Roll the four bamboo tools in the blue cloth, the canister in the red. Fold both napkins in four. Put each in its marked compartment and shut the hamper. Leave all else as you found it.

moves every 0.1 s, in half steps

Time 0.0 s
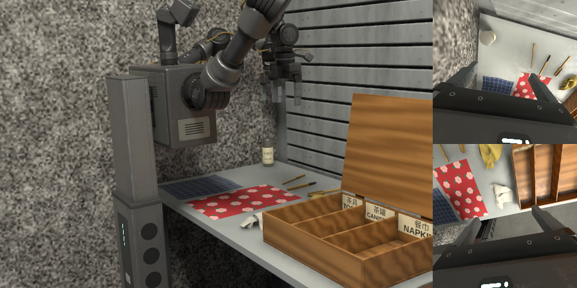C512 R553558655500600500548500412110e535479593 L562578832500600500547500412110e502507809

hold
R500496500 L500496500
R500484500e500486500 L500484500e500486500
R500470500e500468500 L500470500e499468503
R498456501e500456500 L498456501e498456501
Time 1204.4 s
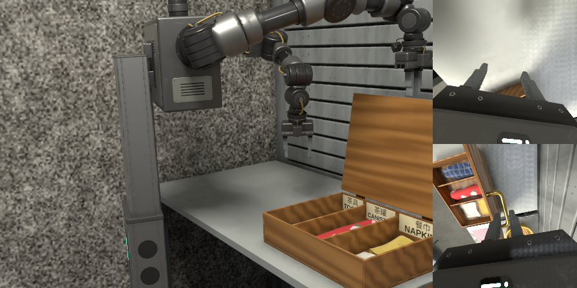C512 R643553622500600500588500548019e580481607 L568612691502599510599500484072e554512735

hold
R498502501
R498508501
R500510500
R500512500
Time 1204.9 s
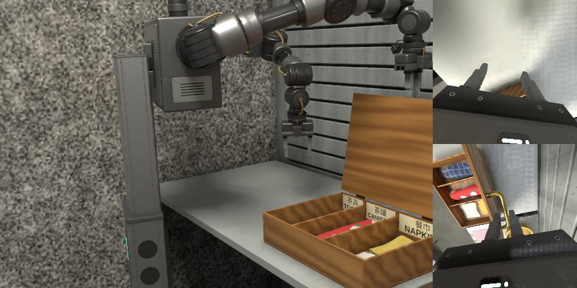C512 R643555622500600500588500548019e580481607 L568612692502599510599500484072e554512735

R500512500
R500512500
R500510500
R500510500
R500512500
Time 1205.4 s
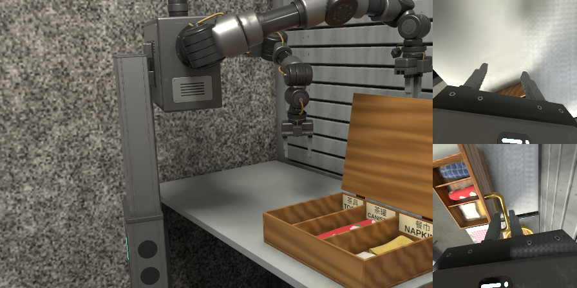C512 R643558622500600500588500548019e581483606 L568612692502599510599500484072e554512735

R500512500
R500512500
R500512500
R500512500
R500510500
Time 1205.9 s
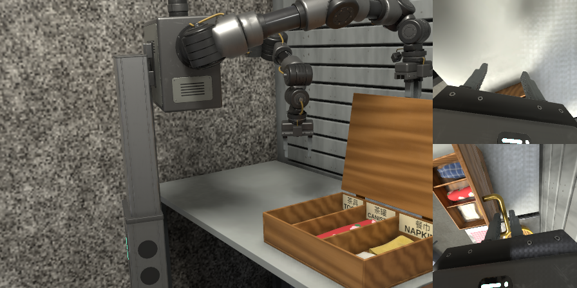C512 R643561622500600500588500548019e581485605 L568612692502599510599500484072e554512735

R500510500
R500510500
R500508500
hold
hold
R498500501
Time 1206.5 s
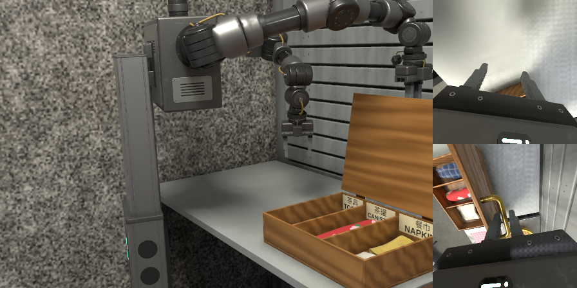C512 R643563622500600500588500548019e582486605 L568612691502599510599500484072e554512735

hold
hold
R500500500500500500493
hold
hold
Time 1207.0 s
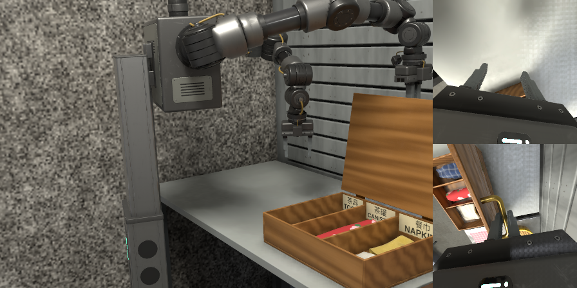C512 R643563622500600500588500548012e582486605 L568612691502599510599500484072e554512735

R500500500500500500496
hold
R500500500500500500497
hold
R500500500500500500497
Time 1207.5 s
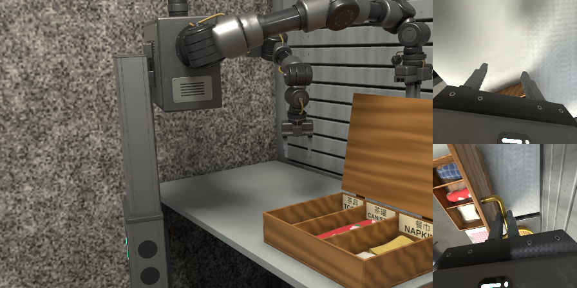C512 R643563622500600500588500547010e582486605 L568612692502599510599500484072e554512735

R500500500500498500497
R500500500500498500497
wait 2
R500500500500498500497
R501500502500498500497
R501500502500498500497
R501500502500498500497
R501500502500498500497
R501500502500498500497
R501500502500498500497
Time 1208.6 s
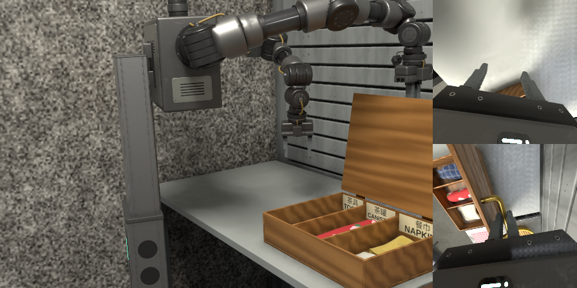C512 R643563622500600500588500547010e582486605 L568612691502599510599500484072e554512735

R501500502500498500497
R497500499500498500497
R491498495500498500497
R483496490
R475494487
R472494486
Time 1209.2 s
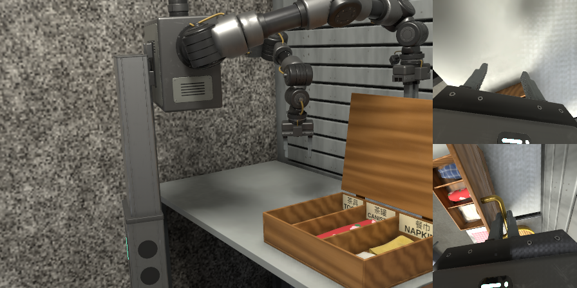C512 R641563621500600500588500547010e582483598 L568612692502599510599500484072e554512735

R469494485
R467494484
R466494482
R462496480498498501500
R460496479499498503500
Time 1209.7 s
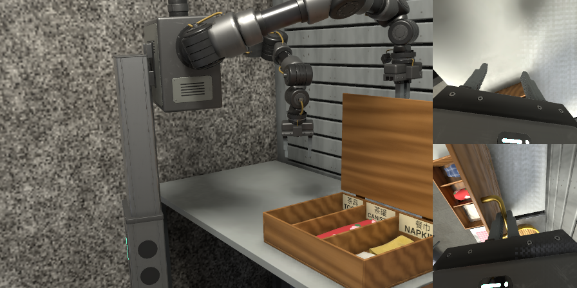C512 R632561616500600500588500547010e580479584 L568612692502599510599500484072e554512735

R457498478497498503500
R456498476497498503500
R456500476497498503500e488486457
R456502476e485478461
R454504475497498503500e484480463
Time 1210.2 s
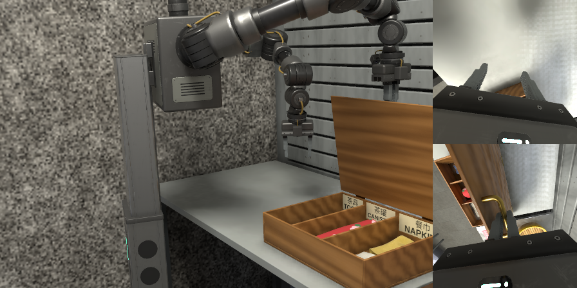C512 R621561610498600499588502547010e577475572 L568612692502599510599500484072e554512735

R453506473498498505500e486490463
R454506475498498505500
R456508476498498505500
R459508477495498504500
R459510477496498506500
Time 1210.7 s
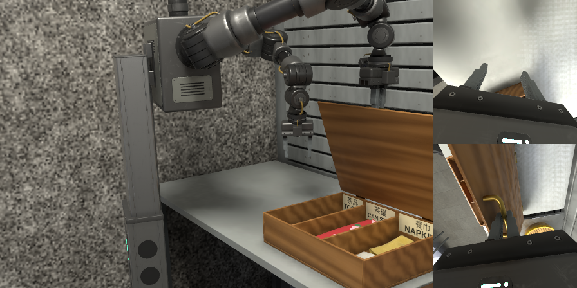C512 R609563603494600497588506547010e574474563 L568612691502599510599500484072e554512735

R462512478496498506500
R462512480496498506500
R467512480
R470512483497498503500
R473512484498498505500
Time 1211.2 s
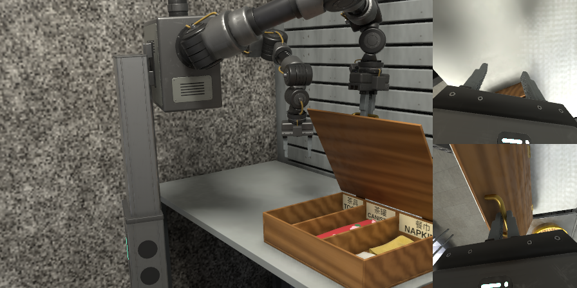C512 R601565599491599495588511547010e572476557 L568612692502599510599500484072e554512735

R476510485498498505500
R479510487497498503500
R482508488
R488506492499498503500
R494502496
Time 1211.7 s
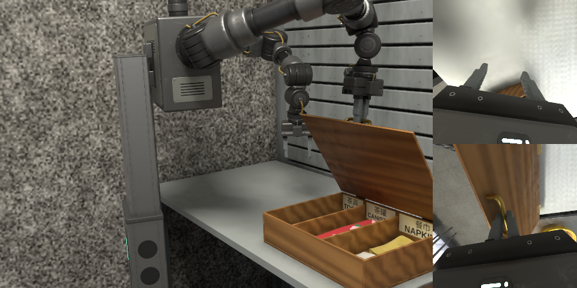C512 R595568596487599493587514547010e571478553 L568612692502599510599500484072e554512735

R499500498e500494504
hold
hold
R496502495498498501500
R488506492
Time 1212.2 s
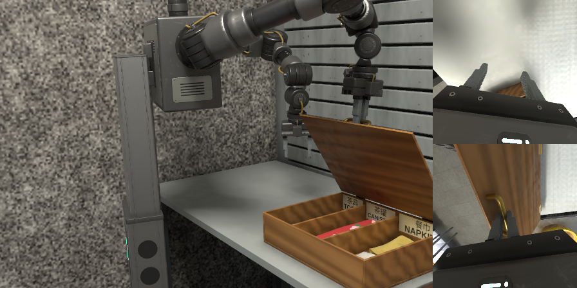C512 R594569595487599493587515547010e571477554 L568612692502599510599500484072e554512735

R482510488
R479512487497498503500
R478512486
R476514486497498503500
R474518485497498503500
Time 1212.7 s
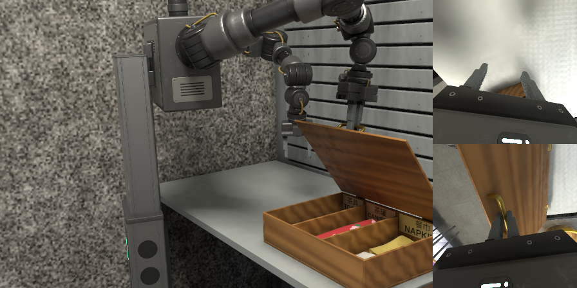C512 R589572592485598492587517547010e570479551 L568612692502599510599500484072e554512735

R470520483496498506500
R470522481496498506500
R470524481496498506500
R470526481
R468528482497500503500
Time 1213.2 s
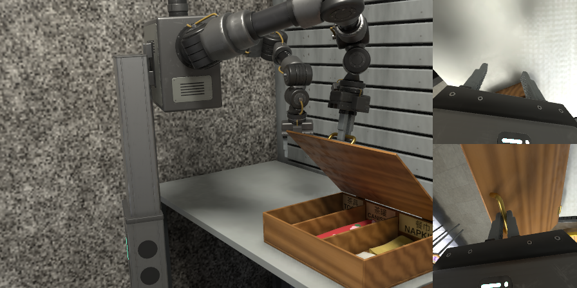C512 R581578588481597489586522546010e570483547 L568612692502599510599500484072e554512735

R467530480e496514486
R468532482e495514485
R470532483500498500500
R470532483
R470534483
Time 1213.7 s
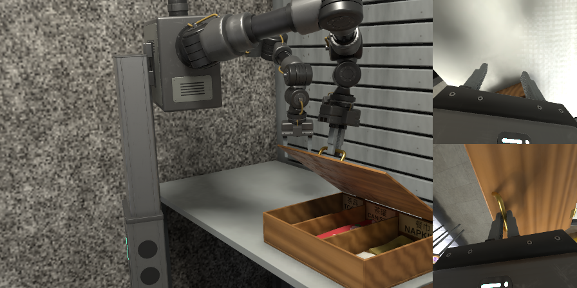C512 R574585584480597489586523546010e568488543 L568612692502599510599500484072e554512735

R473534484500500500500
R476534485
R476532486502500499500
R478532486
R479530487
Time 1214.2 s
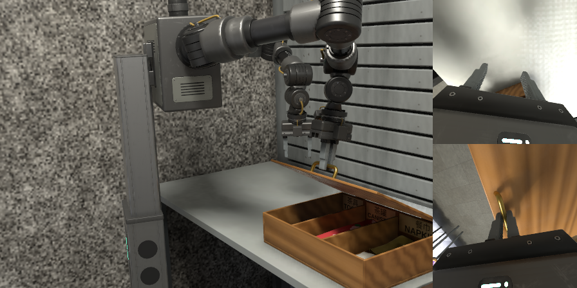C512 R567595580481598490586522547010e567495538 L568612692502599510599500484072e554512735

R481528487
R482526488499500498500
R484524489e494524487
R485522491e494526487
R488518492e498520495
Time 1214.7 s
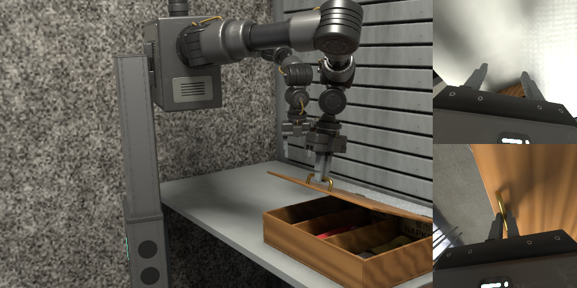C512 R563603578482598490586521547010e566501536 L568612692502599510599500484072e554512735

R490514493e499512498
R494506496e499506498
hold
hold
hold
R497498499500500500497
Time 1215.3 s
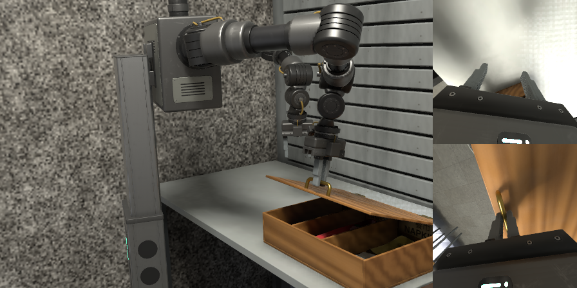C512 R562605577482598490586521547010e566503535 L568612692502599510599500484072e554512735

R497500497500500500497
R495504498500500500497
R494510496
R491516495
R490520493500500500500
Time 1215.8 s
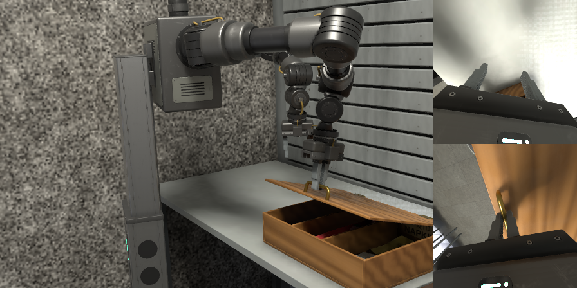C512 R561608577483598490586520547010e565505535 L568612692502599510599500484072e554512735

R490524493e493528490 Le500502500
R490528493501500497500e489534485 Le500504500
R490532491e491530489
R490532491501500497500
R490532491501500497500
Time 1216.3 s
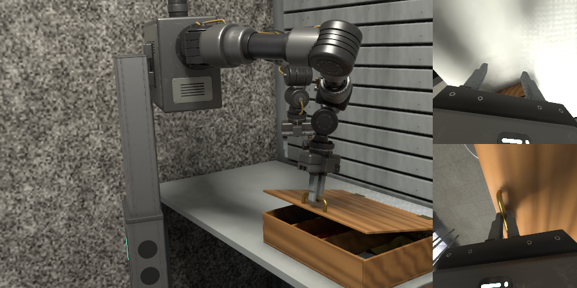C512 R559616575485598491586517547010e563512533 L568612691502599510599500484072e554513735

R490532493e488532488
R490532493501500497500e486534489
R490532493e490528491
R491528495502500499500
R493524494
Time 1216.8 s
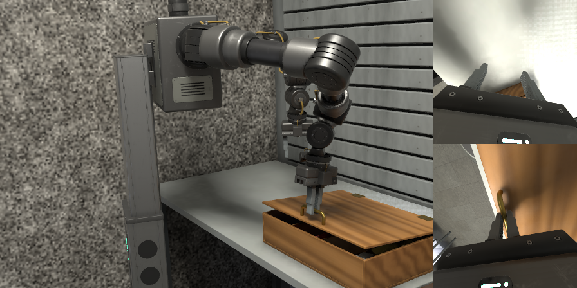C512 R557624574487599493587515548010e561519531 L568612692502599510599500484072e554513735

R494518496500500500500
R494514496499500498500
hold
R497502497
hold
hold
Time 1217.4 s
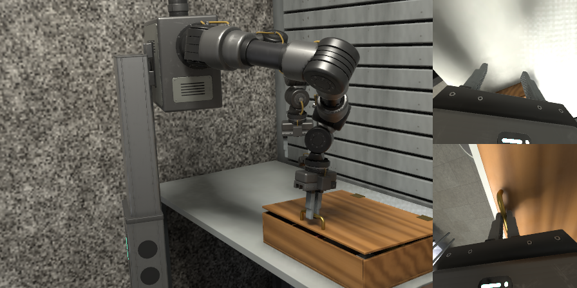C512 R557627574488599493587514548010e560521530 L568612692502599510599500484072e554513735

hold
R497500497
R497502497500500500497
R497504497500500500497
R497504499
R497504499
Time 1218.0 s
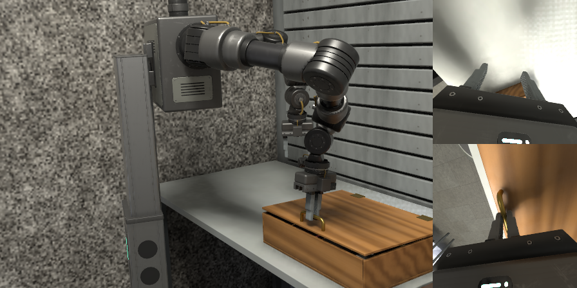C512 R557628574489599493587513548010e560522530 L568612692502599510599500484072e554513735

R497504499
R499504498
R499504498
hold
R499504498
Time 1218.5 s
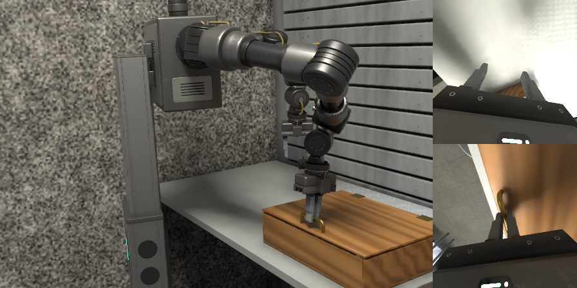C512 R556629574488599493587513548010e560523531 L568612692502599510599500484072e554513735

R499504498500500500500
R499504498
R499504498
R499504498
R499504498
R500500500
